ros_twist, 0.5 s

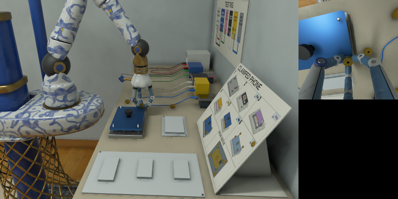R 409 35 58, 1 1 -100, 66 76 1, 20, tips 0 -19 146, 15 10 145, -15 9 145. Base. Camera 500 -982 505, -5 92 -38, 100 5 -1

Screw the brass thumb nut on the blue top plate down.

twist: {linear: {x: 0.000, y: 0.000, z: 0.000}, angular: {x: 0.01, y: 0.02, z: -2.24}}
gripper: {position: 0.006}
thumb: {thumb_x: 0.000, thumb_y: 0.000, thumb_z: 0.000}
index: {index_x: 0.000, index_y: 0.000, index_z: 0.000}
middle: {middle_x: 0.001, middle_y: -0.002, middle_z: -0.002}
cmd_vel: {linear: {x: 0.000, y: 0.000}, angular: {z: 0.000}}
